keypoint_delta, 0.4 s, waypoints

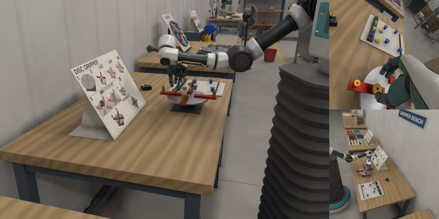R 51 390 1356, 0 100 0, 50 0 86, 40, tips 13 19 124, 24 74 125, 6 75 125, -10 41 60, -22 40 55. Base. Camera 1327, 0 36 93, 100 -1 0

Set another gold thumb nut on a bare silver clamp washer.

R492482663520500498481500503t501501500i500499500m500499500r500500505l500498504 B500500500
